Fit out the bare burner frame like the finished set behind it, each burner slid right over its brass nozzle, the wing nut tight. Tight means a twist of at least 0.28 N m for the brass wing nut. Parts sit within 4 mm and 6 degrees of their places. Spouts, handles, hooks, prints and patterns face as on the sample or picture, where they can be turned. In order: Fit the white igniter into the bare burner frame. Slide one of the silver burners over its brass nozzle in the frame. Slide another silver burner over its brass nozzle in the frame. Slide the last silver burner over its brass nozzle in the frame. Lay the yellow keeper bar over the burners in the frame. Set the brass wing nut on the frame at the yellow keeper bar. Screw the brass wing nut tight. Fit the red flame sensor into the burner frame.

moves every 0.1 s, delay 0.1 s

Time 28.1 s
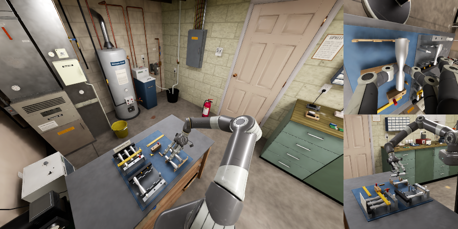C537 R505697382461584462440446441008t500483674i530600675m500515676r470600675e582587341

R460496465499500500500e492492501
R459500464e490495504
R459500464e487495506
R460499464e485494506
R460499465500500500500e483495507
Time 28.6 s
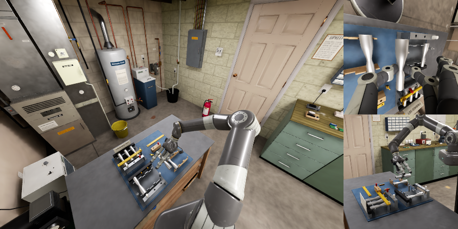C537 R482694361462584462440446441008t500483674i530599675m500515676r470599675e575580342

R459499465
R459502465499500500500
R461506465
R469515473
R481525483
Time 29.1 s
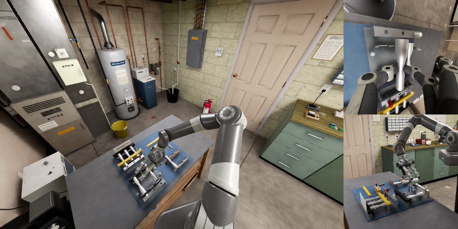C537 R462695343463584461439446442008t500483674i530599675m500515676r470599675e564578346

R492525492
R498517498
R501508501500500500500
R501503500
hold
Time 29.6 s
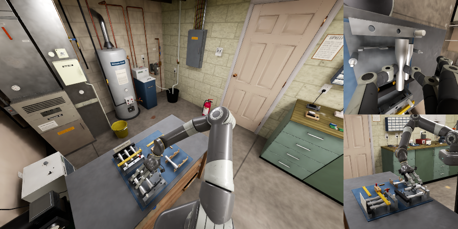C537 R457705338462584461440446442008t500483674i530599675m500515676r470599675e558584351

hold
R500500500
R500505501499499499500
R500511502
R500514503499499499500
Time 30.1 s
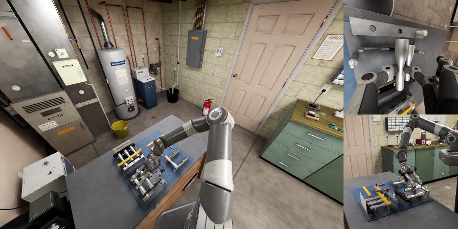C537 R457708338464584460440446442008t500483674i530599675m500515676r470599675e556586353

R500513502499499499500
R499512501
R499511501
R497507503
R495502505
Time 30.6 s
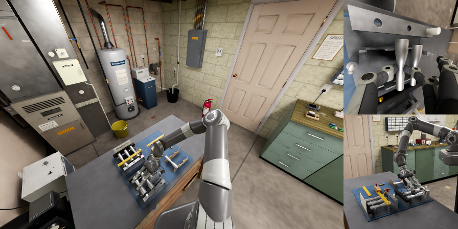C537 R456714339465584458440445442008t500483674i530599675m500515676r470599675e554591355

R495500506
R495499505t500518492m500472486
Rt500506498m500490496
R500500500t500499500m500501500
Rt500498500m500502500
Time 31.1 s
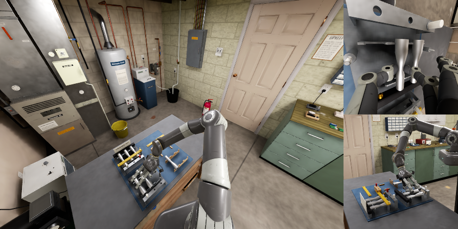C537 R454714341465584458440446442011t500482675i530599675m500516676r470599675e552592356

Rt500497500m500502500
Rt500496500m500503500
Rt500494500i500512492m500506500r500512492
Rt500495501i500518488m500506501r500515491
R500498500t500496501i500519487r500516490
R500492500t500497501i500514490r500514490
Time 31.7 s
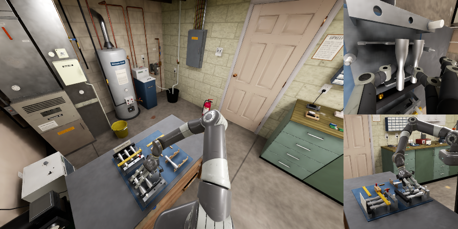C537 R454714341465584458440446442024t500475675i530612667m500523677r470612668e553591356

R500484500i500508493r500507494
R500473500i500505496r500505496
R503465502i500502498r500505496
R512462508i500505496m500501501
R523467516500500501500r500504496
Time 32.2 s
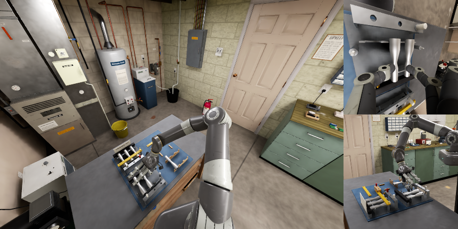C537 R455703342465584459440446441027t500473676i530622660m500524677r470620661e555584352

R534480524i500502498
R540492529
R542499531500500500500r500501499
R543501531
R543501531501501500500
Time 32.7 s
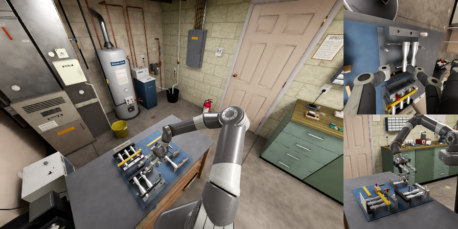C537 R473693355464584459440446441029t500473676i530624657m500525678r470624657e570579344

R542501531501501501500e521508492
R541503531e519511494
R537509527
R527518519501500500500
R515523511
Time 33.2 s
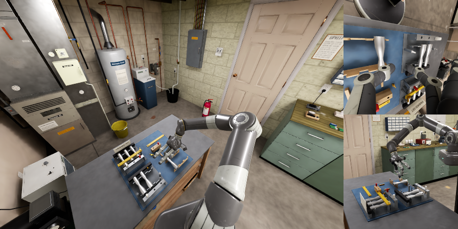C537 R496695373462584461441445441029t500473676i530624657m500525678r470624657e582586341

R506518505501501500500
R500511501
hold
hold
R500500500
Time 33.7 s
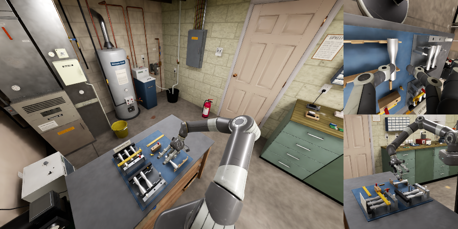C537 R499702375461584462441445441028t500473676i530624657m500525678r470624657e582589342

hold
R500502500
R500507500
R500513500
R499518500
R499519500
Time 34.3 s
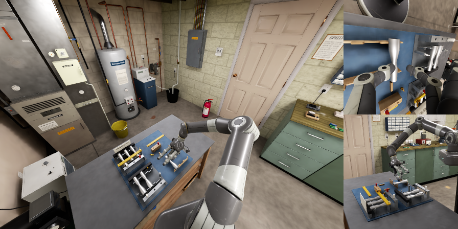C537 R499706375461584462440445441028t500473676i530624657m500525678r470624657e582591343

R500517500
R501513500t500506500m500493500
R500507500m500495499
R499503500t500509497i500497503m500486495r500497503
R500501500t500504500i500500499m500495500r500501500
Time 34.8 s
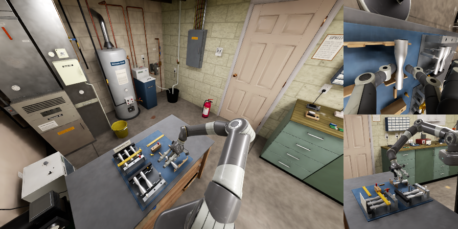C537 R499714375461584462440445441021t500477676i530624657m500521678r470624657e581596345

Rt500504500
Rt500506498i500499500m500492497r500499501
Rt500515493i500499501m500475487r500495504
Rt500524488i500496503m500462477r500492506
Ri500494504m500464479r500492507
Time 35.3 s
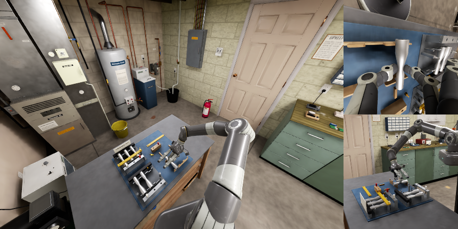C537 R499714375461584462440446441009t500482674i530618663m500515676r470621661e581596345

R500498500t500524489i500493505m500463479r500492506
R500492500i500496502r500492506
R500485500r500492505
R500475499i500502499r500492505
R497467498r500493504
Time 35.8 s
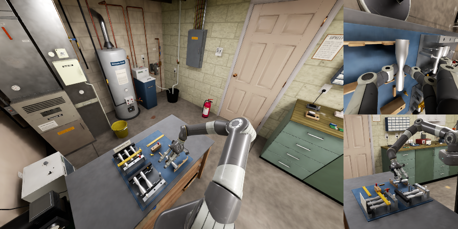C537 R499709375461584462440446441008t500483674i530604673m500515676r470608670e582592343

R490463492r500493504
R480466484e497478492
R470479475499499499500i500501499r500495502e492485498
R462491469
R459498467499500500500r500496502
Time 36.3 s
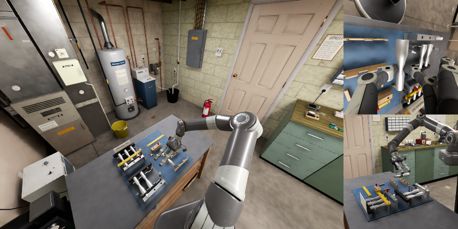C537 R488694366462584462440446441008t500483674i530606671m500515676r470599674e578581341

R460501467r500496502
R461505468
R466512472499500500500
R477522482
R489526491
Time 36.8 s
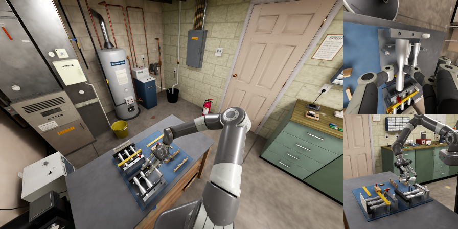C537 R470696350463584461440446441008t500483674i530603673m500515676r470595676e569580346

R497520497
R500511500
hold
hold
hold
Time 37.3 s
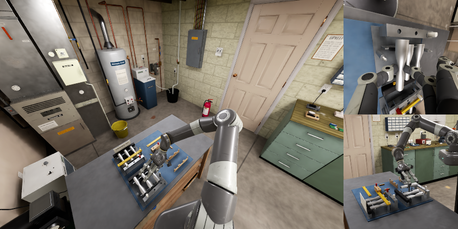C537 R467705348463584460440445442008t500483674i530603673m500515676r470595676e566586349

R501506501499499499500
R500512501499498498500
R500514501499498499500
R500513501
R500512501
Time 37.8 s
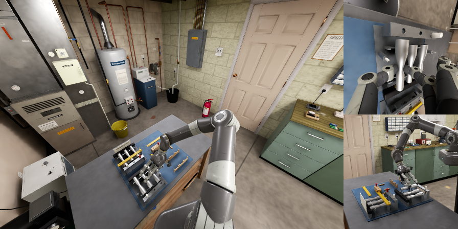C537 R467709348465584458440446441008t500483674i530603673m500515676r470595676e564589351

R499511501
R497506503
R495501505
R494500506
R495500505t500518493i500504498m500471485
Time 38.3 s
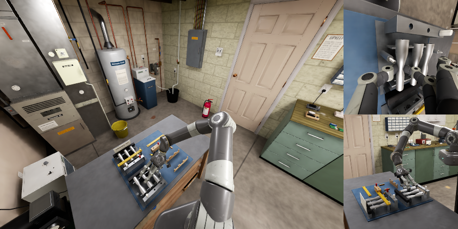C537 R466714350465584458440446441008t500483674i530603673m500515676r470595676e561592353

Rt500506498i500501499m500489496
Rt500499500i500499500m500501500
Rt500498500i500499501m500502500
Rt500497500i500496502m500503500
Rt500496499m500503499
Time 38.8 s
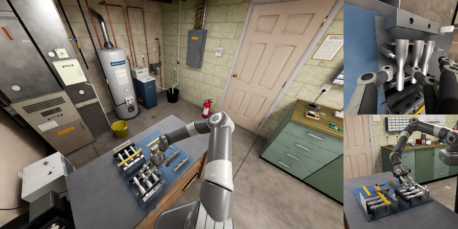C537 R464714351465584458440446441013t500481675i530603673m500517677r470595676e560593354

Rt500494500i500511493m500506500r500515492
Rt500495501i500516489m500506501r500519489
Rt500496501i500514490r500519489
R500497500i500511492r500516489
R500492500i500510492r500511491
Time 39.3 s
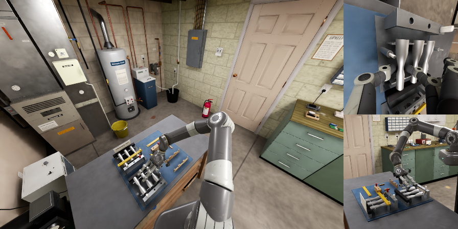C537 R464714351465584458440446441026t500474675i530615665m500524678r470615665e561592354

R500483500r500507494
R501473501500500499500i500504496r500505496
R501468506500504498500i500502498
R499469515500510496500
R499474521500513495500i500501499m500501500
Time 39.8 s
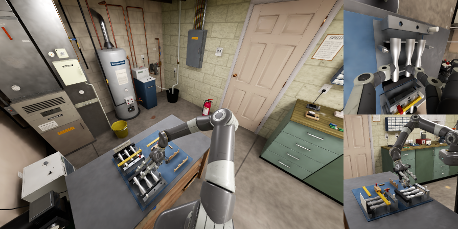C537 R465701353465585461436447444027t500474675i530624658m500524678r470622659e561582349

R499478523500514494500r500503497
R499481523500515494500
R499482522500515495500e495485493
R500485518500512496500
R500490513500508497500
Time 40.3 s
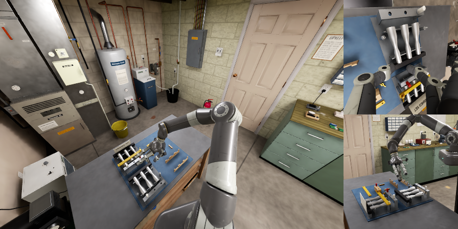C537 R464690366464589471418455464028t500474675i530624657m500525678r470622659e558571345

R499495507500504498500
R500498503501502499500
hold
hold
hold
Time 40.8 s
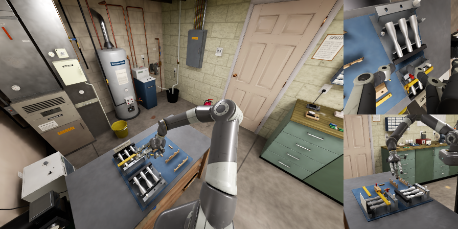C537 R464688369465590474415458469028t500474675i530624657m500525678r470622659e557570344

Rt500495502m500504502
Rt500478507m500521506
Rt500460507m500544505
Rt500445500m500554499
Rt500452494m500545494
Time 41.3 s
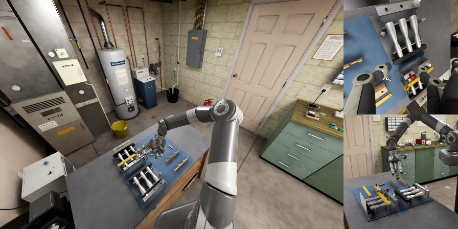C537 R464688369465590474415457469085t500448683i530624657m500556684r470622659e557570344

Rt500470493
Rt500485495
Rt500493498
Rt500497499m500499500r500502498
R500500504500501499500t500507499m500491500
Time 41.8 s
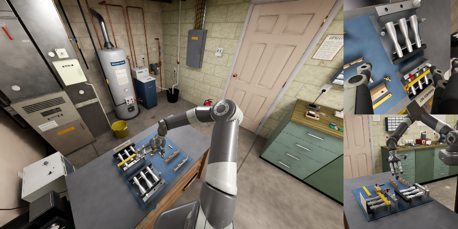C537 R464688368465590473415457468152t500408676i530624657m500590678r470622659e557570344

R499501510500504498500t500511500m500488500
R499502519500508497500t500510499m500489499r500503497
R499503527500512496500t500509499m500489499
R499503532500514495500t500508500m500489500
R499503533501514495500t500507500m500488500
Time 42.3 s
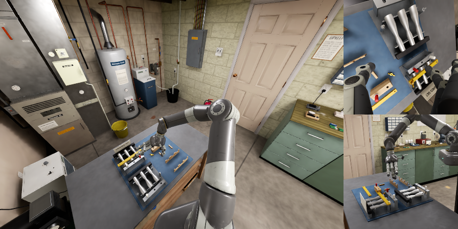C537 R463689376466591477410461479131t500421676i530624657m500575678r470621660e553570345

R499503532501514494500t500506500m500487500
R499502532501514494500t500507499m500488500
R498502533501514494500t500508499m500488500
R498503532501514495500t500508499m500487500
R499504532501514495500t500509500m500488497
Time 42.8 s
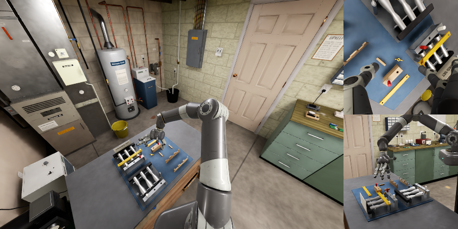C537 R463690395471595486404472504102t500431676i530624657m500556678r470621660e543571348

R499503532501513494500t500509500m500488491
R498503533501513494500t500510500m500487483
R498503533502514494500t500510500m500488486
R499503532502514495500t500510500m500489491
R499503532501514495500t500511494m500495497
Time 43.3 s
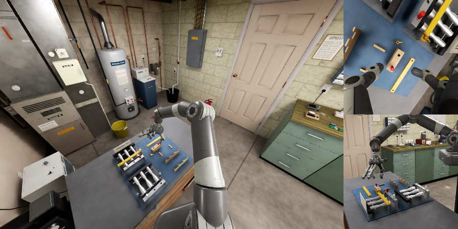C537 R462692413479598494406482529068t500444676i530624657m500535663r470621660e531576351

R498503533501514494500t500512489m500495499
R498504533501513494500t500512485
R498506532501514494500t500513487m500497500
R499510530502515494500t500510492
R498518524502515494500t500508496
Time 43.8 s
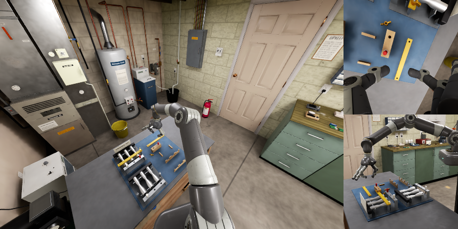C537 R461695431489599499416491553041t500463661i530624657m500527660r470621660e517587355

R498526516501514494500t500499503m500499500
R499525509501510496500t500498503i500497503m500491497r500502498
R500517503501506498500t500503500i500501500m500500501r500505496
R501508500501503499500m500502501
Rt500504498i500501499
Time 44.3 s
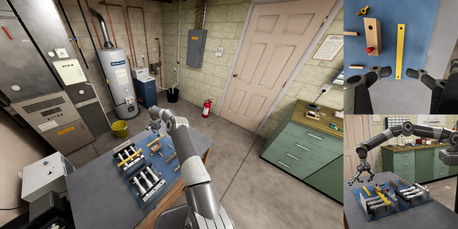C537 R460706439497600502430497571031t500469659i530625657m500523659r470621660e506601357

R500501500
hold
hold
R500504500i500503497
R500510500e502508502
R500519500e502514503
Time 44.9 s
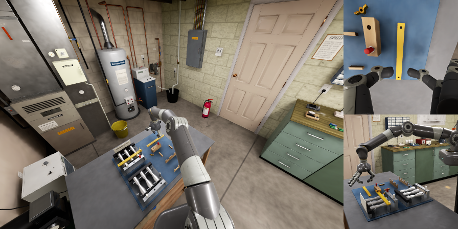C537 R460707439498600502430497571032t500471658i530623659m500526660r470623658e507603358

R501527500
R500528500
R500522500
R500516500
R500512500t500501500i500502498m500499500r500501499
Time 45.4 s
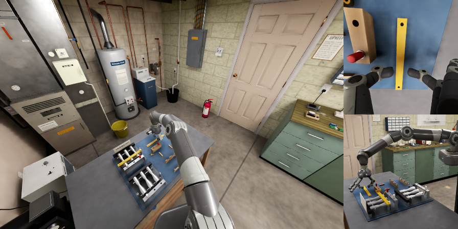C537 R460720439498600502430497571032t500471658i530622659m500526660r470623658e506612359

R500509500t500505500m500495500
R500505500
R500503499i500503497m500495500r500502498
Rt500503500m500495500
R500500500t500503500m500495500
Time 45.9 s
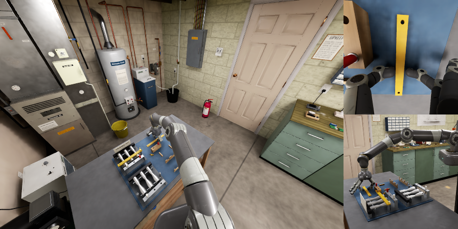C537 R460724439498600502430497571023t500475658i530621660m500522660r470622659e505614359

Rt500503500m500495500
Rt500504500m500495500
Rt500504500m500495500
Rt500500499m500499499
Rt500507495i500502499m500487492r500500499
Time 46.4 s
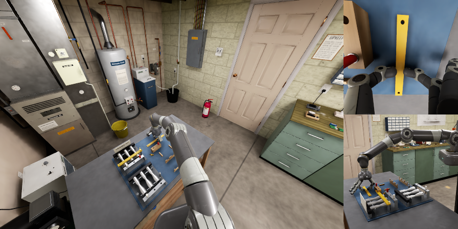C537 R460723439498600502430497571014t500479659i530621660m500516661r470622659e505613359

Rt500514491i500498502m500477485r500497503
Rt500518489i500494505m500472480r500494505
Ri500492506r500493505
Rt500520488i500492506m500470480r500492506
Ri500493505r500493505
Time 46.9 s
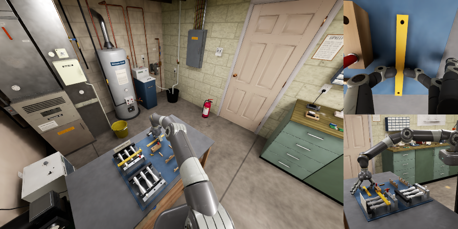C537 R460723439498600502430497571014t500478659i530613666m500515660r470613667e505614359

Ri500492505r500493505
hold
R500499500i500494504r500498501
R500497500i500494503r500501500
R500493500
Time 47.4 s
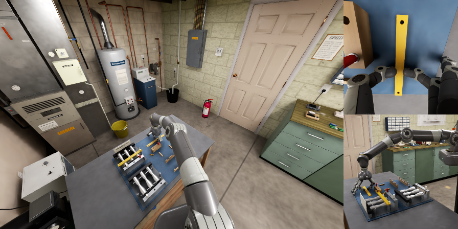C537 R460723439498600502430497571013t500478659i530606671m500515660r470607671e505613359

R500488500i500497502r500499500
R500486500i500496502r500499500
R500488500
R500493500t500521486i500499500m500472481
Ri500499500
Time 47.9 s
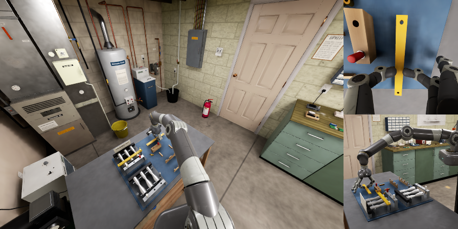C537 R460718439498600502430497571013t500478660i530598675m500514660r470602674e506609359

Ri500498501
hold
Ri500497501
R501495500
R501490500
R500482500
R500476499
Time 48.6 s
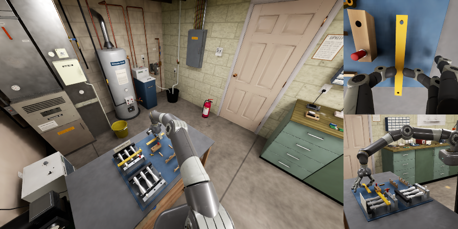C537 R460715439498600502430497571013t500478660i530595676m500514660r470601674e506606358

R500467497
R500458492
R500461481
R501474465
R501487454e516455485
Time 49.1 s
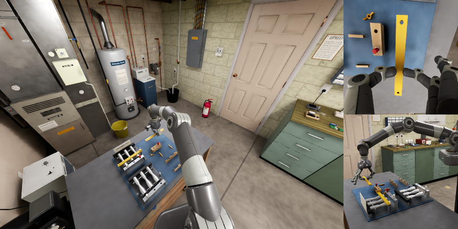C537 R460698435497600503430496571013t500478660i530595676m500514660r470601674e509590355

R501494449
R501498447
R501499445
R501500444498500499500
R501500445
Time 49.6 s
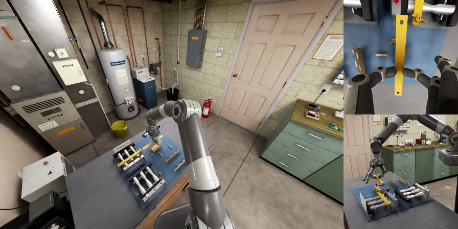C537 R461694407497600503430496571013t500478660i530595676m500514660r470601674e516567345

R501500445
R501500445
R501499445
R501499445e499480480
R501500445
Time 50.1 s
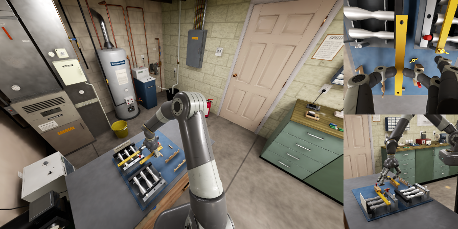C537 R462694377498600502430497571013t500478660i530595676m500514660r470601674e515552332

R501500446
R500500445t500521485m500473482
R500501445
R501505450499500499500
R501514462
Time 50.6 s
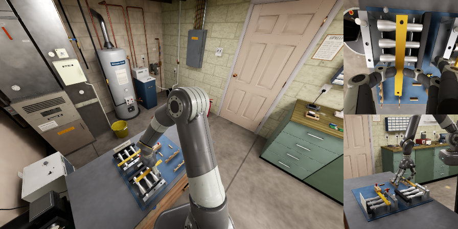C537 R463694346498600502430497571013t500478660i530595676m500514660r470601674e512542319

R500520476498500499500
R500517489
R500510498
R501504500
hold
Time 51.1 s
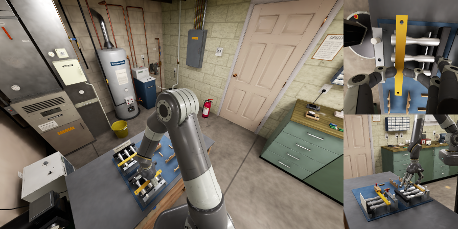C537 R464702334500600501430499571013t500478660i530595676m500514660r470601674e504544318

hold
R500501500
R499503500
R499504501
R500504500
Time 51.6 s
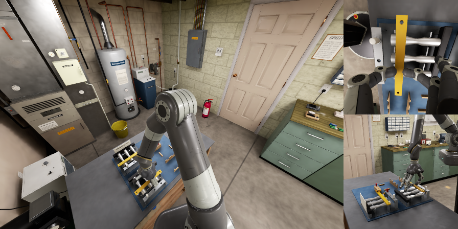C537 R463703335500600501430499571013t500478660i530595676m500514660r470601674e503545319

R501505500
R501506500
R500506500
R500506500
R500506500
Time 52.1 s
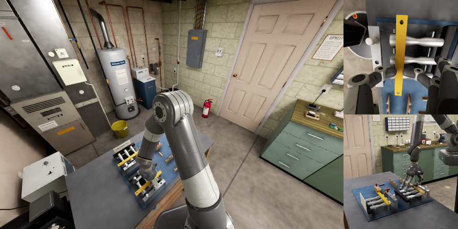C537 R464707335500600501430499571013t500478660i530595676m500514660r470601674e501547320

R500505500t500521484m500473483
R500503500
hold
hold
Rt500520486m500471480
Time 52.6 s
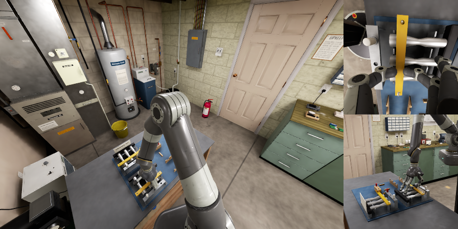C537 R464709335500600500430499571013t500479658i530595676m500516662r470601674e499548321

Rt500515491m500477486r500505497
R499500501t500505498m500491496r500502499
Rt500499500m500501500r500501500
Rt500498500m500502500r500499500
R500500500t500497500m500504500
